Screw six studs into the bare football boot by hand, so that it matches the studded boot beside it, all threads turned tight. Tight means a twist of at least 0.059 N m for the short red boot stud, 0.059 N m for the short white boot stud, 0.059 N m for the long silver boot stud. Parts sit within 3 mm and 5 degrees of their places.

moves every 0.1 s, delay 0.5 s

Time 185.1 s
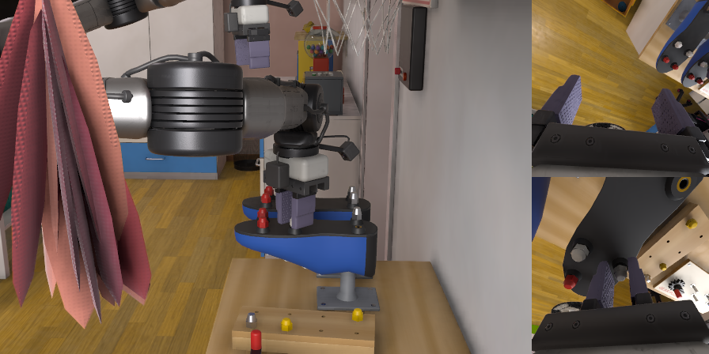C516 R512590504500600500565500424022e482531429 L494538588505600497528496404094e422508629

hold
hold
R500500500500513500500e501498501
R500500500500537500500
R500500500500555500500e500497501 Le500501500
R500500500500562500500
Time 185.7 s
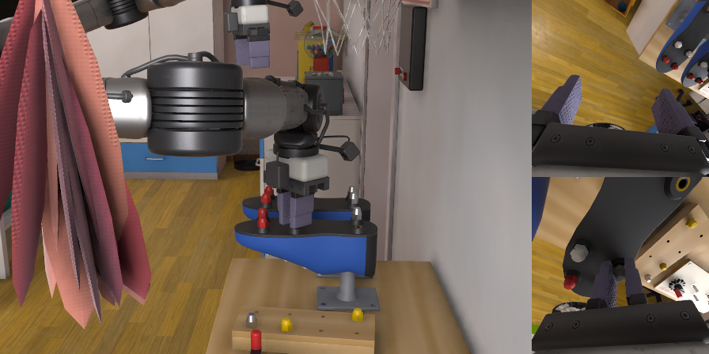C516 R512590504500600500564500423015e482531429 L494538588505600497528496404094e422508629

R500500500500563500500e500496501
R500500500500564500500
R500500500500564500500
R500500500500563500500e500499500
R500500500500563500500
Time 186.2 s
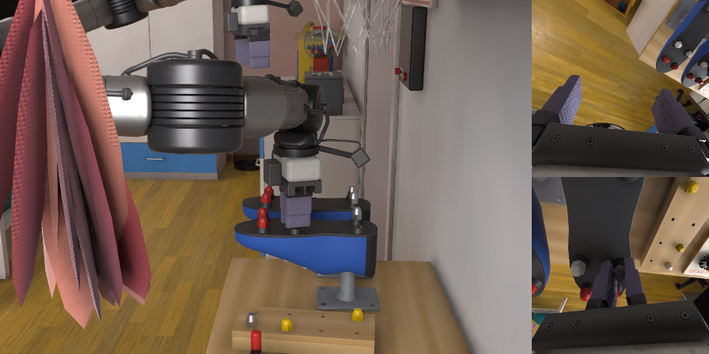C516 R512590504500600500515500401015e482531429 L494538588505600497528496404094e422508630

R500500500500564500500e500496501
R500500500500564500500
R500500501500563500500
R500500501500563500500e500497502
R500500501500563500500
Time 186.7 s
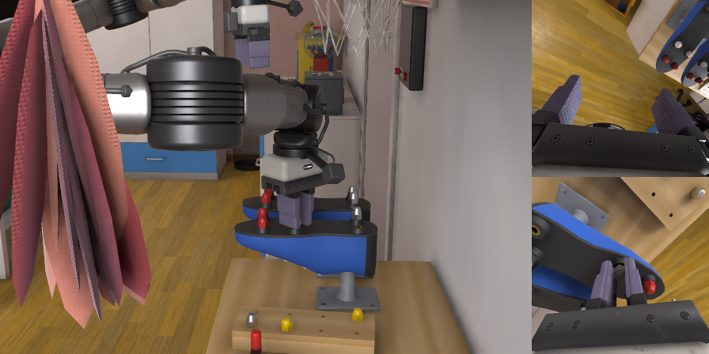C516 R512590504500600500412500452015e482530429 L494538588505600497528496404094e422508630

R500500500500564500500
R501500500500563500500e500496501
R501500500500563500500
R501500500500563500500
R501500500500563500500e500498501
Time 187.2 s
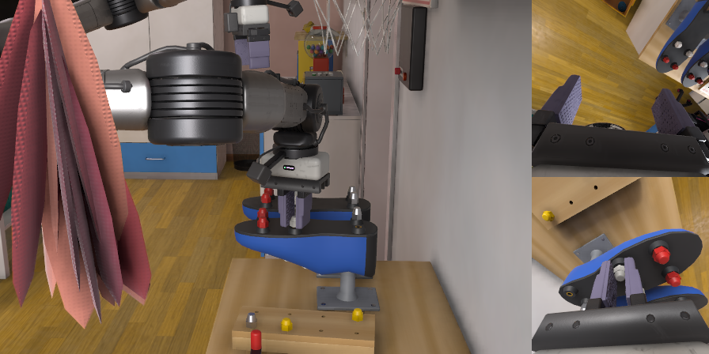C516 R511590504500600500419500559015e482529430 L493539588505600497528496404094e422509629

R501500500500564500500
R501500500500564500500e500496501
R501500500500564500500
R501500500500560500500
R501500500500553500500e500495502
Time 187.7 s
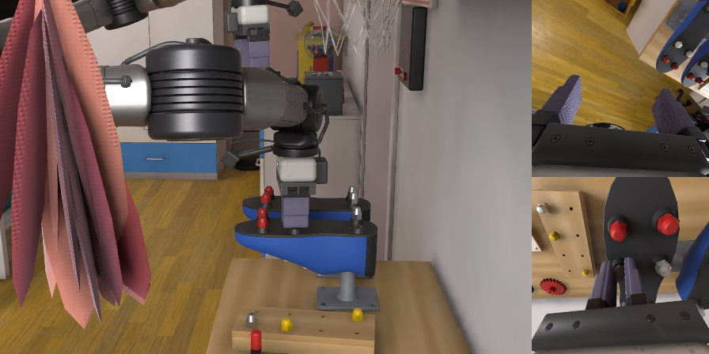C516 R511590504500600500505500600015e482528430 L493538588505600497528496404094e422508629

R500500500500538500500
R500500500500519500500
hold
hold
hold
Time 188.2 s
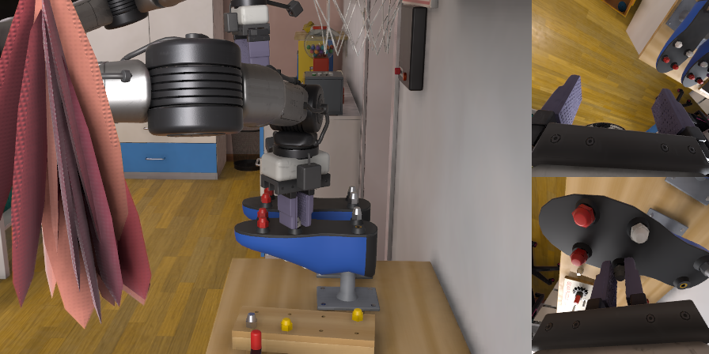C516 R511590504500600500594500534015e482526431 L493538588505600497528496404094e422508630

R500500500500500500510
R500500500500500500508
hold
hold
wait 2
R500500500500490500500
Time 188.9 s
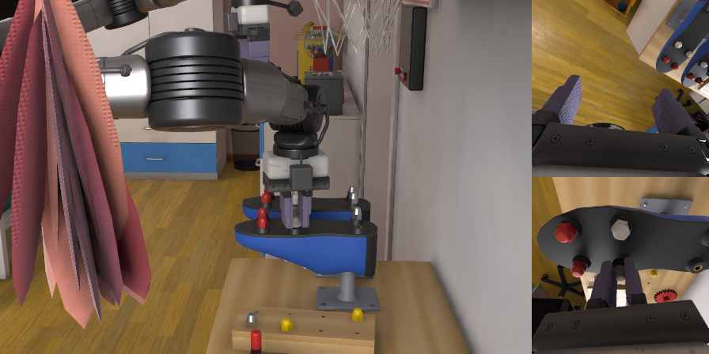C516 R511591504500600500598500517015e482525431 L494538588505600497528496404094e422508629

R500500500500473500500
R500500500500456500500
R500500500500445500500e500501500
R500500500500439500500
R500500500500437500500
R500500500500437500500
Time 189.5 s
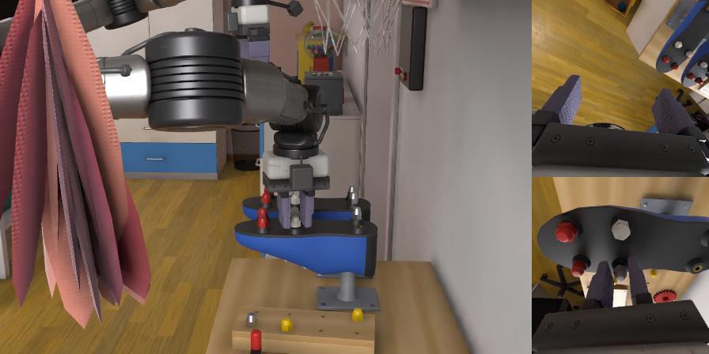C516 R511590504500600500598500522023e482525431 L494538588505600497528496404094e422508629

R500500500500437500500e500501500
R500500500500437500500
R501500500500436500500
R500501500500436500500e500502500
R500500500500437500500
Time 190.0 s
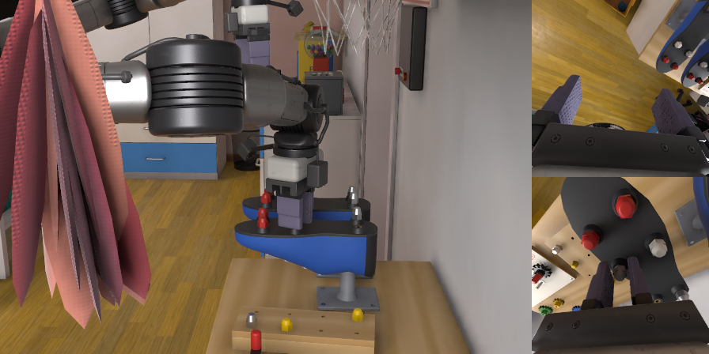C516 R512590504500600500529500596023e482528430 L494538588505600497528496404094e422508629

R500499500500437500500
R500499500500436500500e500503499
R500500500500436500500
R500501500500437500500e500501500
R500501500500437500500
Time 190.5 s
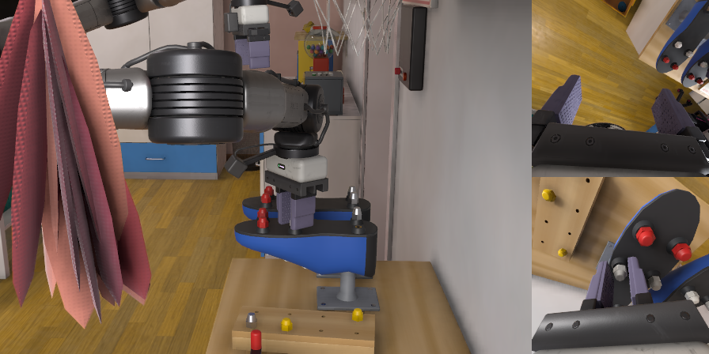C516 R512591504500600500427500568023e482529430 L494538588505600497528496404094e422508629

R500500500500436500500e500501500
R500500500500437500500
R500500500500437500500e499499498
R500500500500437500500
R500499500500436500500
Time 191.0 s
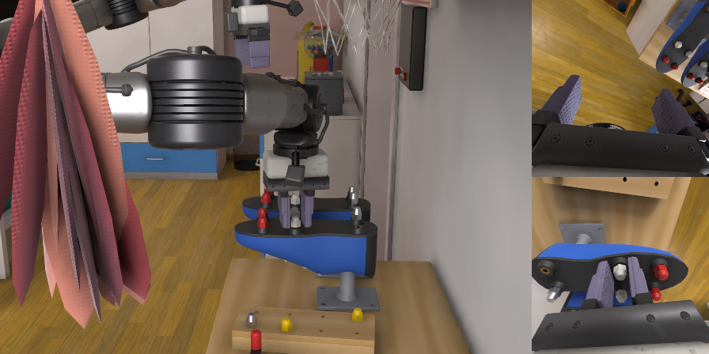C516 R512591504500600500403500475023e482530430 L494538588505600497528496404094e422508629

R500500500500436500500e500502499
R500500500500436500500
R500500500500450500500
R500500500500474500500
hold
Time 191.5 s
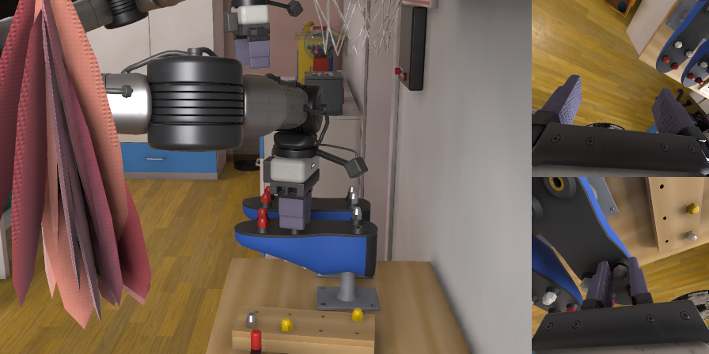C516 R512591505500600500491500400023e482531429 L494538588505600497528496404094e422508630

hold
R500500500500500500500
hold
hold
R500500500500500500488
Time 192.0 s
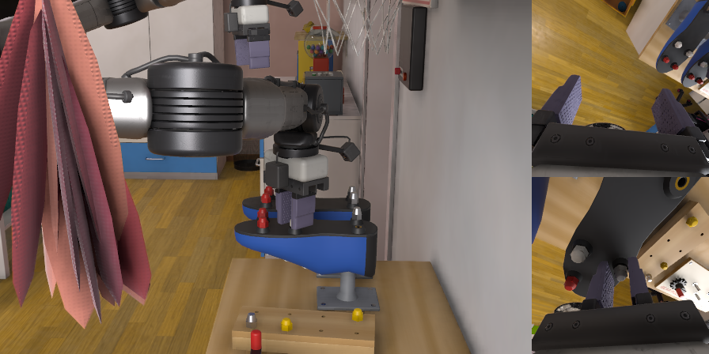C516 R512590505500600500564500423023e482532429 L494538588505600497528496404094e422508630

hold
hold
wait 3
R500500500500514500500e501497500
R500500500500537500500
R500500500500556500500e500497500
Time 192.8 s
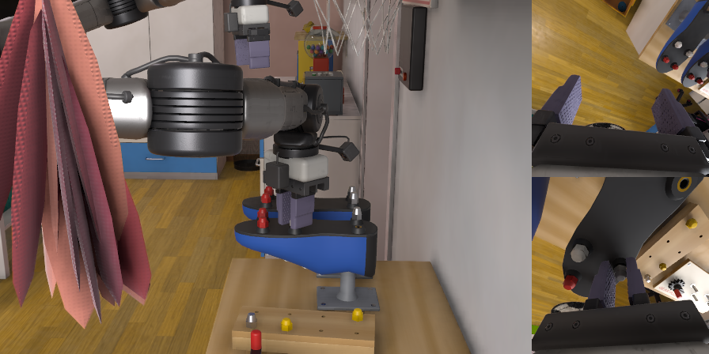C516 R512590504500600500565500424015e482532429 L494538588505600497528496404094e422508630

R500500500500562500500
R500500500500563500500e500497500 Le500499499
R500501500500564500500
R500501500500564500500
R500501500500563500500e500497501
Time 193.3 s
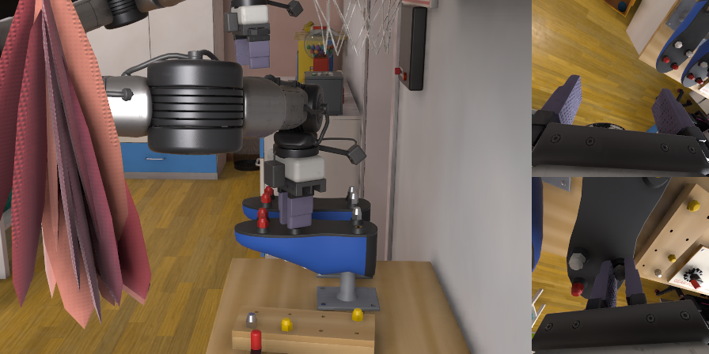C516 R512590504500600500526500403015e482531429 L494538588505600497528496404094e422508630

R500501500500563500500
R500501500500564499500
R500501500500564500500e500497501
R500501500500563500500
R500500500500563500500
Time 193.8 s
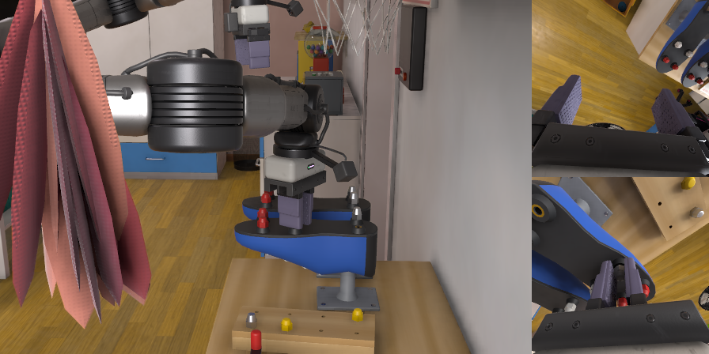C516 R512591504500600500425500434015e482530429 L494538588505600497528496404094e421507629

R500500500500563500500
R501501500500564500500e500497501
R501501500500563500500
R501501500500563500500
R501501500500563500500e500498501
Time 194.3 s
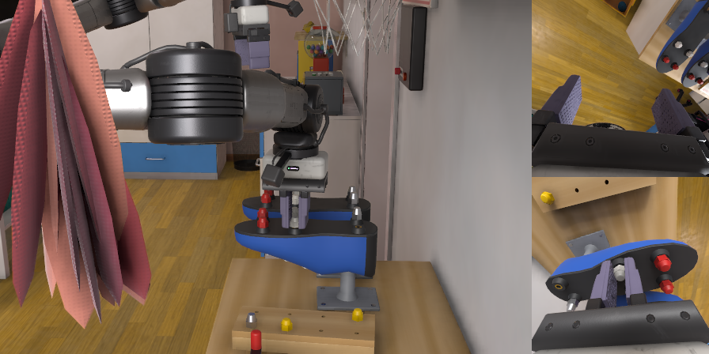C516 R511591504500600500408500539015e482529430 L494538588505600497528496404094e421508629

R501501500500564500500
R501501500500563500500
R501500500500564500500e500496501
R501501500500564500500
R501501500500560500500
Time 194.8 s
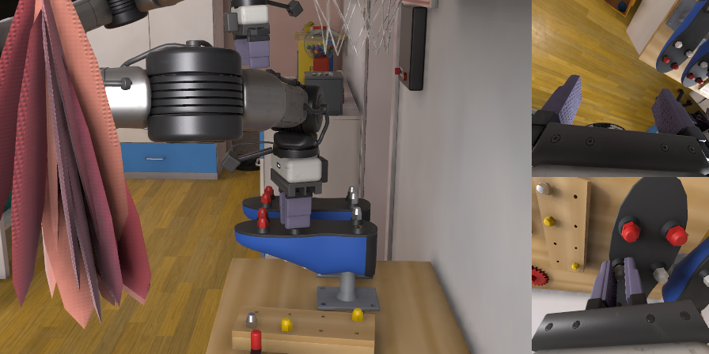C516 R511591504500600500495500600015e482528430 L493538588505600497528496404094e421508629

R501501500500553500500e500496502
R500501500500538500500
R500500500500519500500
hold
hold
